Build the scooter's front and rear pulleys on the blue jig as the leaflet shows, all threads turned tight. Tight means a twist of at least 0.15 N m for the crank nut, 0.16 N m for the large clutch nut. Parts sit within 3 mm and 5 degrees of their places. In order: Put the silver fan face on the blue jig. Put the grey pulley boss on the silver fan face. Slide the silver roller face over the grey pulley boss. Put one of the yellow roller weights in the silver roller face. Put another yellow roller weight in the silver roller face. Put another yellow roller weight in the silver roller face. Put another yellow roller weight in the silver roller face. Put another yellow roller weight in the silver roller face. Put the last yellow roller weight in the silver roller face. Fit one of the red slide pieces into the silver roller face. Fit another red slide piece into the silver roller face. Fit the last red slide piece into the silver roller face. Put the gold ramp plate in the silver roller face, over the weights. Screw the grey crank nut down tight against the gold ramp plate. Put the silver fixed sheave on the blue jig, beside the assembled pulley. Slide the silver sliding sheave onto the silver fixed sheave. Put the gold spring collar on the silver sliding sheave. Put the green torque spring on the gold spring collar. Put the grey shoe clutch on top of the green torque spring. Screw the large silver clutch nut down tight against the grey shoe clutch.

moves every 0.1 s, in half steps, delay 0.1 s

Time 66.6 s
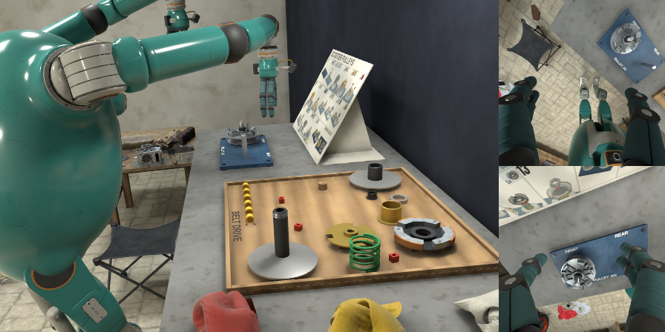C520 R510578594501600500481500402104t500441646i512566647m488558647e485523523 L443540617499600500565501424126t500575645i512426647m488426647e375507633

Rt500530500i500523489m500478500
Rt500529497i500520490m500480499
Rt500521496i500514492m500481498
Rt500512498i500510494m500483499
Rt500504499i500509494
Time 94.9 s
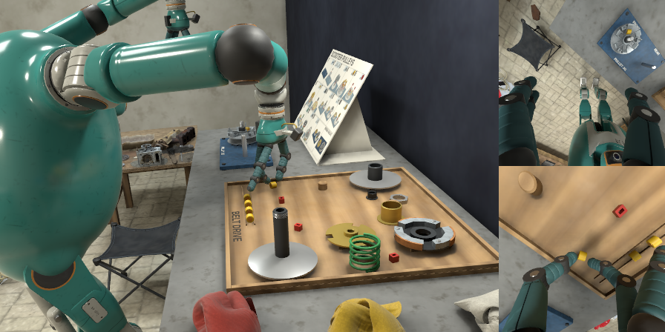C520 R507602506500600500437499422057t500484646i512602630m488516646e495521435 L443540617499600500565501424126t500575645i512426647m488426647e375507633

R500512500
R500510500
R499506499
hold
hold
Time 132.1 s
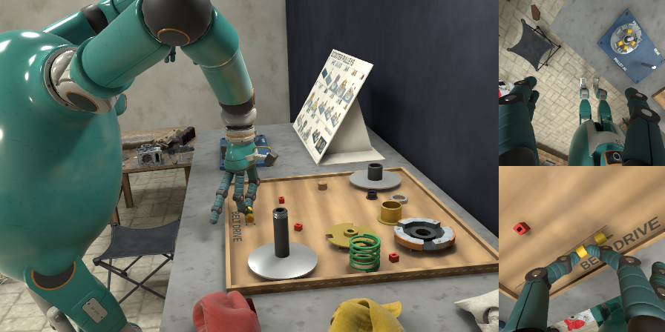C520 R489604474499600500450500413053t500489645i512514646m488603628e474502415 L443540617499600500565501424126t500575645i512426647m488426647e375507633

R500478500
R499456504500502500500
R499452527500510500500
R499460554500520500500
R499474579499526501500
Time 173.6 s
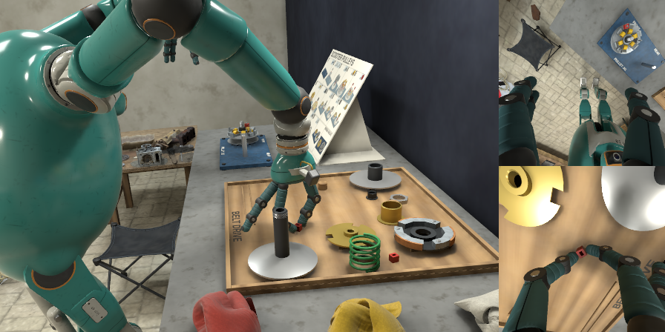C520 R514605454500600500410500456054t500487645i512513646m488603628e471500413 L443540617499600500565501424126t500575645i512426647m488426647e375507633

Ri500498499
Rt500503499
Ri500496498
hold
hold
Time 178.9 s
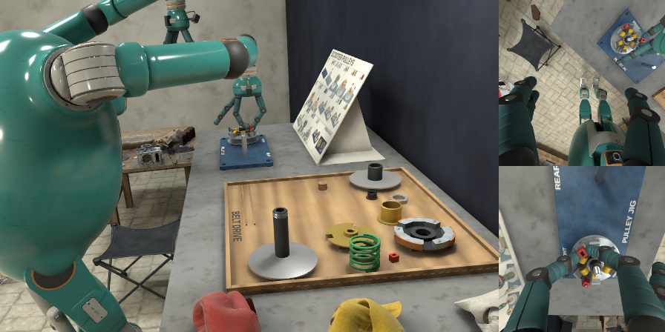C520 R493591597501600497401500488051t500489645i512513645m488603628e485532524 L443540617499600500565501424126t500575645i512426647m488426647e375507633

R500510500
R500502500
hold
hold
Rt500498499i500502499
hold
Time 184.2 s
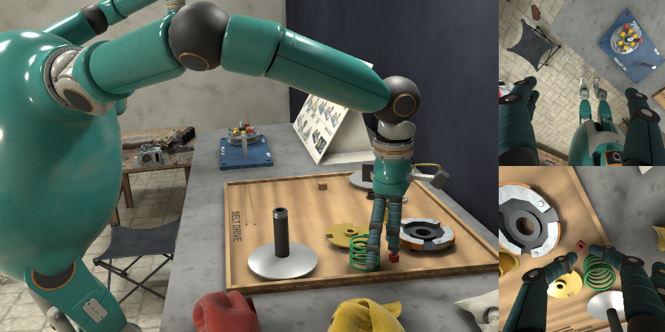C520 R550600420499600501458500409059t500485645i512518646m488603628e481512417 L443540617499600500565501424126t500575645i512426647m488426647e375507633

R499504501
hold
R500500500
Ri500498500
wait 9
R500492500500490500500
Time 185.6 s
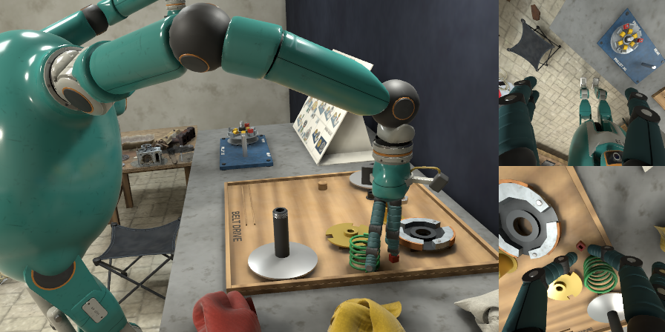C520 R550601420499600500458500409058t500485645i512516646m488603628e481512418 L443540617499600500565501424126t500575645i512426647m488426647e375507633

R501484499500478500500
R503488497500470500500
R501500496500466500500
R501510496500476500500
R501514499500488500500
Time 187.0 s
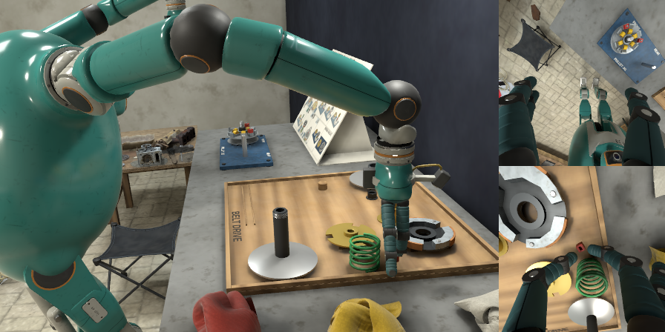C520 R550601420499600501484500401058t500485645i512516646m488603628e482513418 L443540617499600500565501424126t500575645i512426647m488426647e375507633

R500522503499502501500
R500516500
R500510497
R500508497
hold
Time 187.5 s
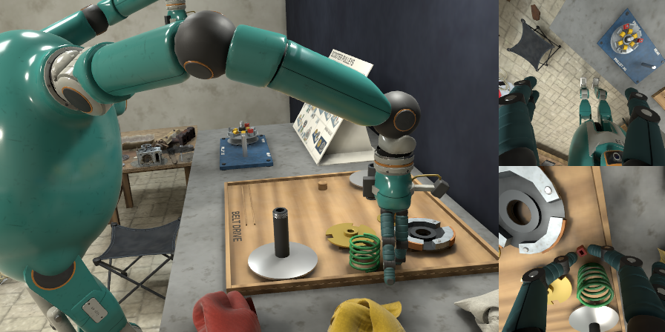C520 R550605420499600500483500402058t500485645i512516646m488603628e483515418 L443540617499600500565501424126t500575645i512426647m488426647e375507633

hold
Rt500499500
hold
Ri500498500
Rt500503500i500496499
hold
Ri500496499
Ri500497499
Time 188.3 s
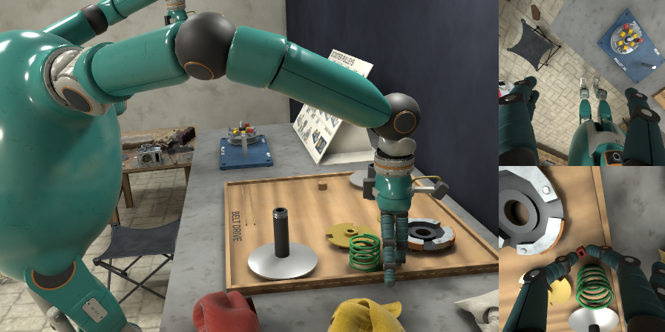C520 R550606420499600500483500402054t500487645i512513646m488603628e483515418 L443540617499600500565501424126t500575645i512426647m488426647e375507633

Rt500501500i500497499
Ri500497499
hold
hold
Ri500498500
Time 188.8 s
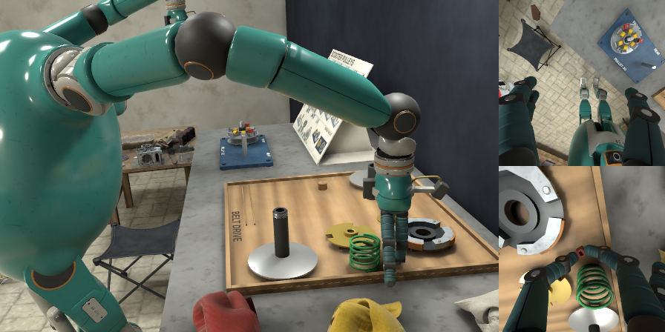C520 R550605420499600500483500402053t500487645i512511645m488603628e483515418 L443540617499600500565501424126t500575645i512426647m488426647e375507633

hold
hold
R500478500
R497452506
R488434530503502500500
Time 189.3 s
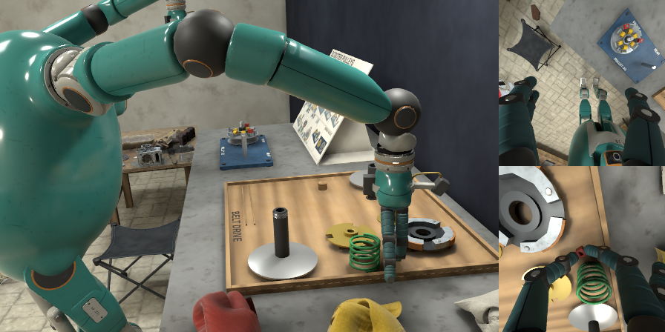C520 R550602420499600500483500402053t500487645i512511646m488603628e482514418 L444540617499600500565501424126t500575645i512426647m488426647e375507633

R478434556
R468452577500502500500
R463472592500504500500
R460488597501504501500
R459498599
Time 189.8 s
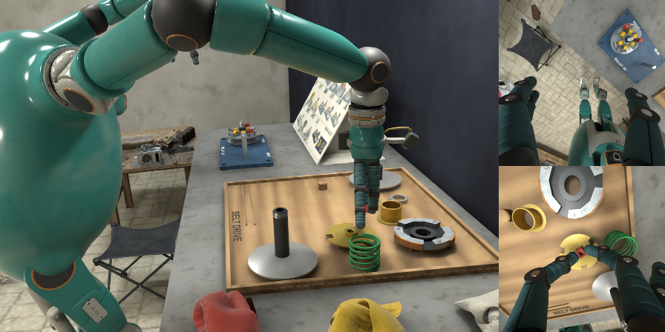C520 R542589439499600501480500402053t500487646i512511646m488603628e476504416 L443540617499600500565501424126t500575645i512426647m488426647e375507633

R459502599501502501500
R459502599501504501500
R459500599503504500500
R460500597503504500500
R459498599
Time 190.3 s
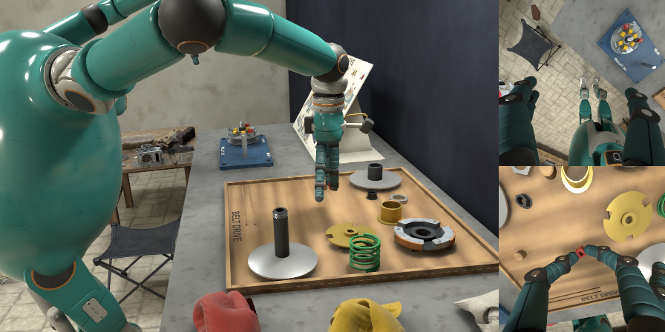C520 R531589466499600501478501403053t500487646i512511646m488603628e478506417 L443540617499600500565501424126t500575645i512426647m488426647e375507633

R459496599501502501500e532526525
R460496597501504501500e535522533
R460492597e538528539
R457494595500504500500
R457494597
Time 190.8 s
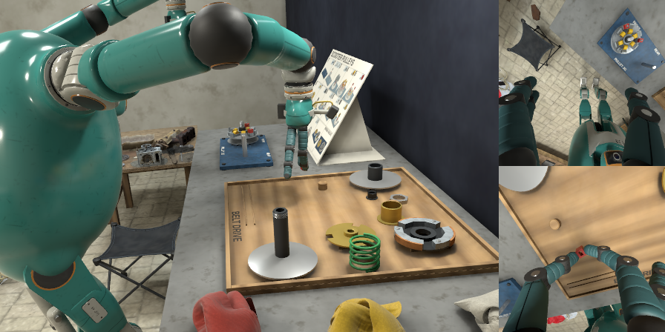C520 R519588493499600501475501403053t500487646i512511646m488603628e487513425 L443541617499600500565501424126t500575645i512426647m488426647e375507633

R459492599501502501500
R459494596501504501500
R457494597
R459494596501502499500e532522583
R457494597503502500500
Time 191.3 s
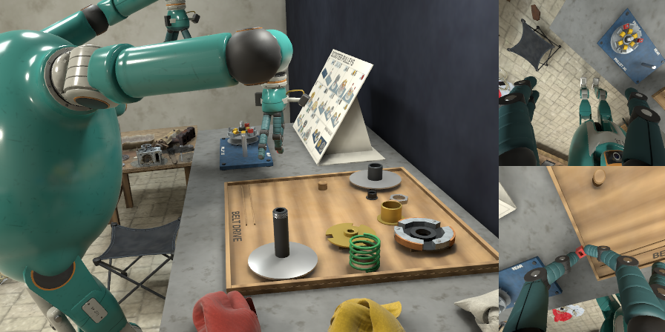C520 R508586520500600502472502404053t500487646i512511646m488603628e498523442 L443540617499600500565501424126t500575645i512426647m488426647e375507633

R459494596501504501500
R459496596
R460492597501502499500
R459492599501504499500
R457492597
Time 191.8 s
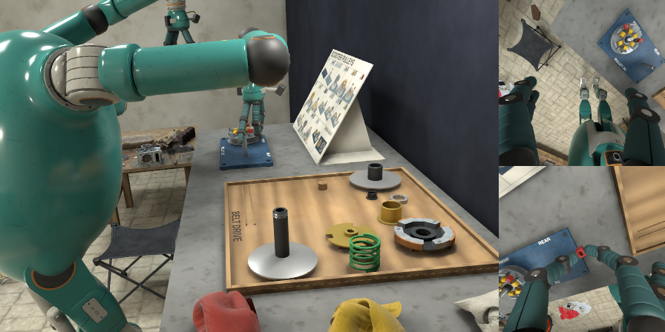C520 R497584547500600503470502405053t500487646i512511646m488603628e504528468 L443540617499600500565501424126t500575645i512426647m488426647e375507633

R457494597500502500500
R460494597501504499500
R460494597503504500500
R460494597
R460494597503502500500
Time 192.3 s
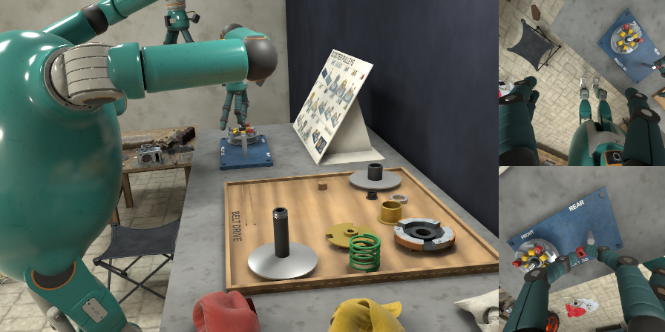C520 R485582575500600503467503406053t500487646i512511646m488603628e500530496 L443540617499600500565501424126t500575645i512426647m488426647e375507633

R459496596
R460500594501504499500
R466506586
R478520556
R488532527
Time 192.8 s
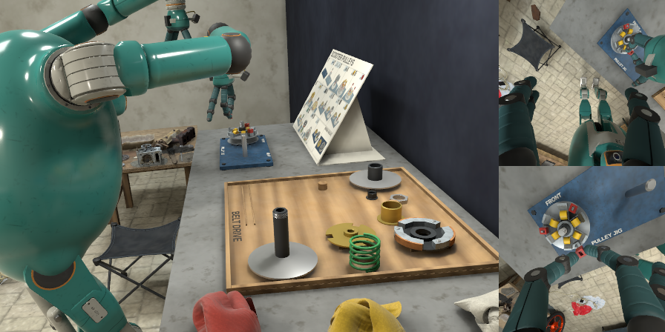C520 R475582599501600503464503407053t500487646i512511646m488603628e487529522 L443540617499600500565501424126t500575645i512426647m488426647e375507633

R496530510
R501522501
R500512500
hold
hold
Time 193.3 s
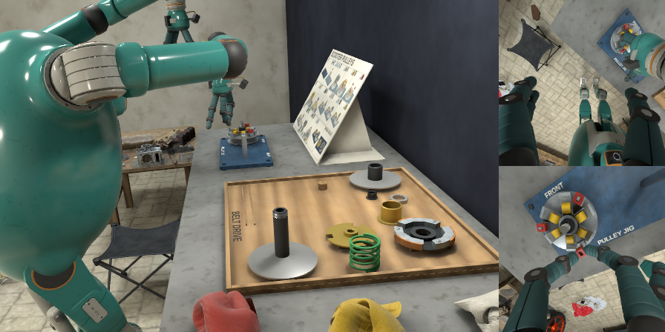C520 R474588602501600504464504407053t500487646i512511646m488603628e484532525 L443540617499600500565501424126t500575645i512426647m488426647e375507633

hold
hold
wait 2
R501506499499504501500
R503510500499506501500
R501512501
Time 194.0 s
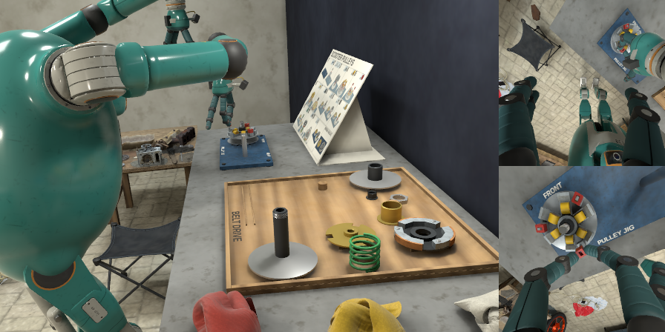C520 R474589601500600503463503407053t500487646i512511646m488603628e484533525 L443540617499600500565501424126t500575645i512426647m488426647e375507633

R501510501
R500508500
hold
hold
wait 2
R500504500
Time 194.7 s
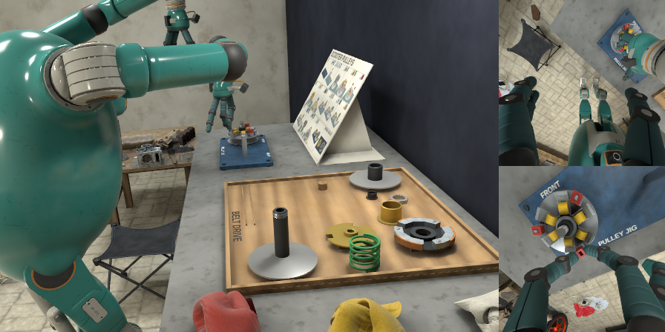C520 R474591602500600503462503408053t500487646i512511646m488603628e484534525 L443540617499600500565501424126t500575645i512426647m488426647e375507633

R500510500
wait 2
R500500500
hold
Rt500498499i500502499
hold
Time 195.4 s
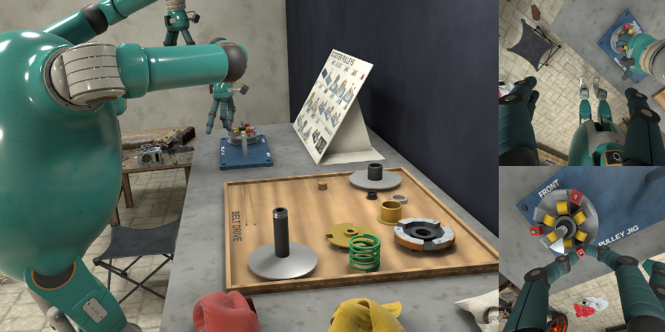C520 R474592602500600503462503408053t500487646i512511646m488603628e484535525 L443540617499600500565501424126t500575645i512426647m488426647e375507633

hold
Rt500496500i500503501
Rt500497501i500502501
Rt500499501i500501501
hold
Rt500501500i500500501
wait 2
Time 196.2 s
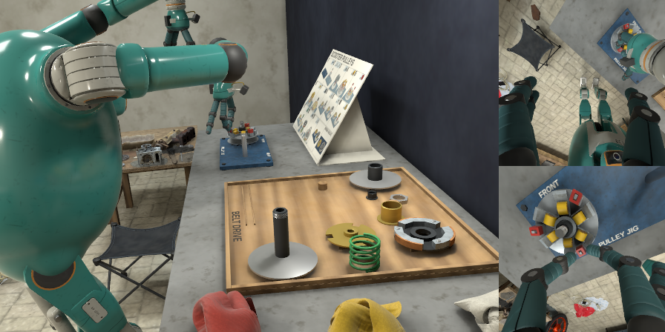C520 R474592602500600503462503408059t500483646i512515646m488603628e484535525 L443540617499600500565501424126t500575645i512426647m488426647e375507633

R500486500
R500470500t500499500
R500460500
R500460500
R500474500
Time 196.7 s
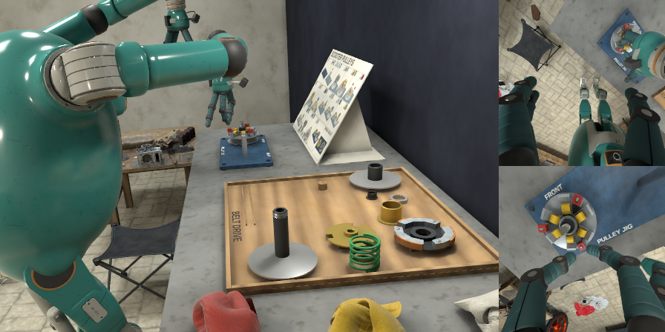C520 R474586602500600503462503408059t500483645i512515647m488603628e484532525 L443540617499600500565501424126t500575645i512426647m488426647e375507633

hold
hold
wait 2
Rt500492503i500509503m500496504
Rt500474506i500528506m500487511
Rt500457503i500545503m500477515
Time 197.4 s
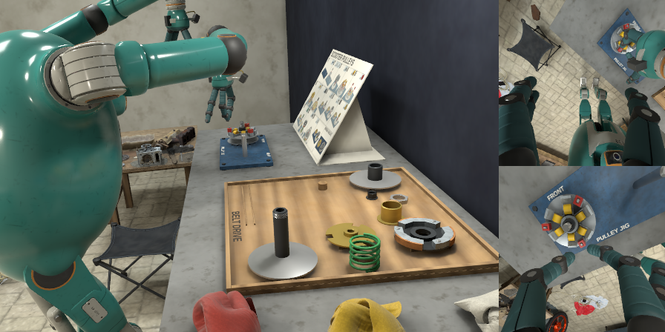C520 R474584602500600503462503408065t500478647i512519648m488602630e484530525 L443540617499600500565501424126t500575645i512426647m488426647e375507633

Rt500452497i500546498m500475515
Ri500536494m500481509
Rt500481495
Rm500496502
hold
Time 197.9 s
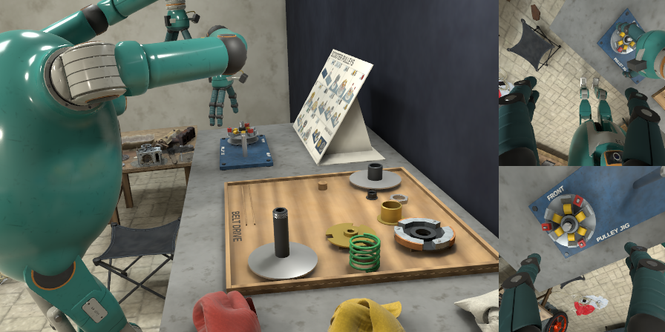C520 R474584602500600503462503408126t500426646i512572647m488575646e484530525 L443540617499600500565501424126t500575645i512426647m488426647e375507633

R501500496500502500500t500504500i500496500m500494501
R508502477499504501500t500513500i500488500m500487500
R519502454499508501500i500488500
R531502427500514500500t500510499i500490499m500490499
R537504406500518500500t500507500i500490500m500489500
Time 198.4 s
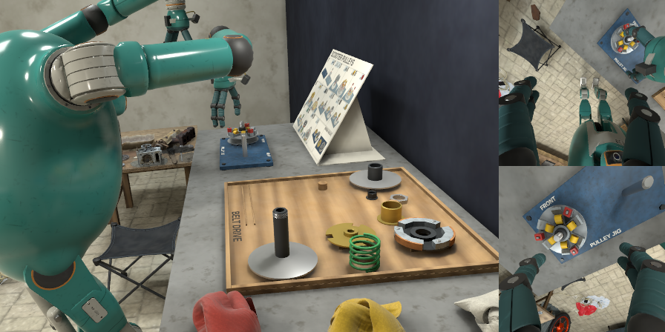C520 R477584594500600503458503409108t500437646i512562647m488562647e488530521 L443540617499600500565501424126t500575645i512426647m488426647e375507633

R540504400499518501500t500505500i500489500m500488500
R540504400497518500500t500505500i500488500m500488500
R538504401497518500500t500506500i500489499m500489498
R540506400499520501500t500507500i500488494m500488493
R540506400499520501500t500508500i500488489m500487488
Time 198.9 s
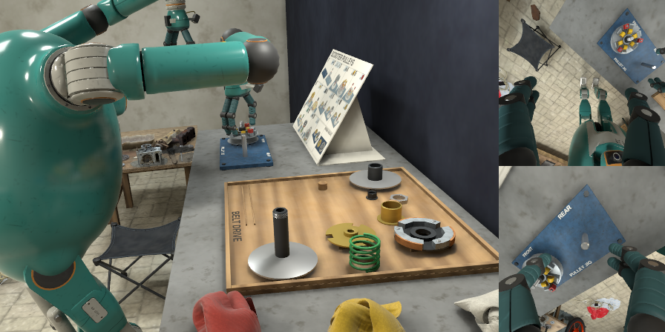C520 R488585567501600502442502418083t500446646i512546646m488545646e501531494 L443540617499600500565501424126t500575645i512426647m488426647e375507633

R540506400499518501500t500509499i500487485m500488486
R540506400499518501500t500509495i500489489m500489490e506484398
R540508400497518500500t500509492i500491494m500495495
R540508400497518500500t500510488i500497498m500497498
R540512400499518501500t500512488i500497500m500497500
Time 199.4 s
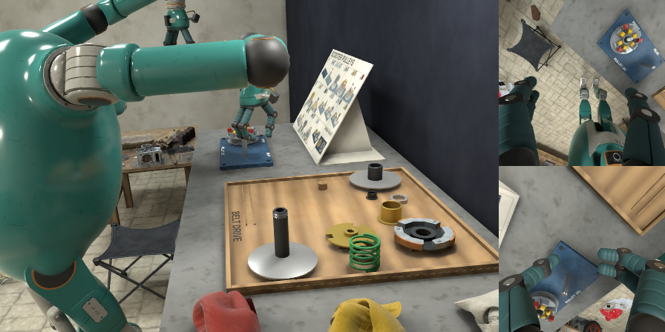C520 R499587539501600501428502430051t500460640i512528631m488529631e504528466 L443540617500600500565501424126t500575645i512426647m488426647e375507633

R540508403500518500500t500510491
R540508403500518500500t500507497i500499500m500499500
R541510401499518501500t500500503i500495498m500495498
R541508401499520501500t500494503i500500499m500499500
R541508401500520500500t500503498i500499500
